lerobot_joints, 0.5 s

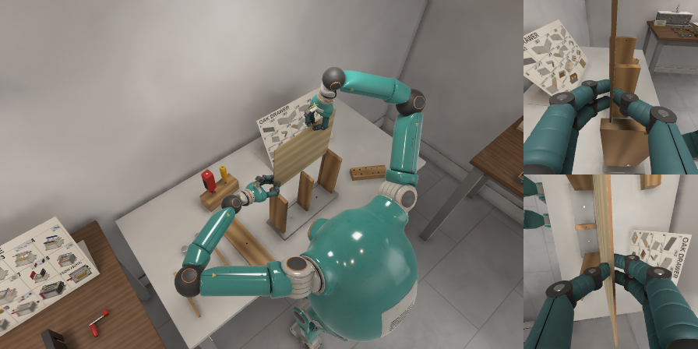R joints 157 69 -97 92 -50 99 -127, 416 -156 504, 16 7 -98, 98 5 17, 0, tips 0 -7 144, 12 6 146, -12 6 146. L joints 84 82 -64 126 -34 25 -148, 407 29 311, 8 -94 -32, -100 -7 -3, 0, tips 0 8 144, 12 -5 146, -12 -5 145. Torso joints 450. Base. Camera -181 536 1403, 48 -36 -80, -61 -79 -2
{"right_j1.pos": 156.8, "right_j2.pos": 68.8, "right_j3.pos": -97.1, "right_j4.pos": 92.0, "right_j5.pos": -49.8, "right_j6.pos": 98.8, "right_j7.pos": -127.3, "right_grip.pos": 0, "right_thumb_x.pos": 0.0, "right_thumb_y.pos": -7.0, "right_thumb_z.pos": 144.0, "right_index_x.pos": 11.5, "right_index_y.pos": 5.8, "right_index_z.pos": 146.3, "right_middle_x.pos": -11.5, "right_middle_y.pos": 5.6, "right_middle_z.pos": 146.1, "left_j1.pos": 84.4, "left_j2.pos": 81.6, "left_j3.pos": -63.7, "left_j4.pos": 126.2, "left_j5.pos": -34.0, "left_j6.pos": 25.2, "left_j7.pos": -148.0, "left_grip.pos": 0, "left_thumb_x.pos": 0.0, "left_thumb_y.pos": 7.7, "left_thumb_z.pos": 143.8, "left_index_x.pos": 11.5, "left_index_y.pos": -5.4, "left_index_z.pos": 145.6, "left_middle_x.pos": -11.5, "left_middle_y.pos": -5.0, "left_middle_z.pos": 145.4, "t1.pos": 449.9, "forward.pos": 0.0, "left.pos": 0.0, "turn_left.pos": 0.0}

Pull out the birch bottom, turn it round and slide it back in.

{"right_j1.pos": 156.4, "right_j2.pos": 69.2, "right_j3.pos": -97.0, "right_j4.pos": 93.3, "right_j5.pos": -50.1, "right_j6.pos": 98.0, "right_j7.pos": -126.7, "right_grip.pos": 0, "right_thumb_x.pos": 0.0, "right_thumb_y.pos": 27.2, "right_thumb_z.pos": 119.8, "right_index_x.pos": 11.5, "right_index_y.pos": -31.1, "right_index_z.pos": 118.3, "right_middle_x.pos": -11.5, "right_middle_y.pos": -28.1, "right_middle_z.pos": 123.9, "left_j1.pos": 83.4, "left_j2.pos": 81.2, "left_j3.pos": -63.9, "left_j4.pos": 126.2, "left_j5.pos": -34.6, "left_j6.pos": 25.0, "left_j7.pos": -148.7, "left_grip.pos": 0, "left_thumb_x.pos": 0.0, "left_thumb_y.pos": -24.9, "left_thumb_z.pos": 120.3, "left_index_x.pos": 11.5, "left_index_y.pos": 24.0, "left_index_z.pos": 126.2, "left_middle_x.pos": -11.5, "left_middle_y.pos": 22.5, "left_middle_z.pos": 128.4, "t1.pos": 450.0, "forward.pos": 0.0, "left.pos": 0.2, "turn_left.pos": 0.0}
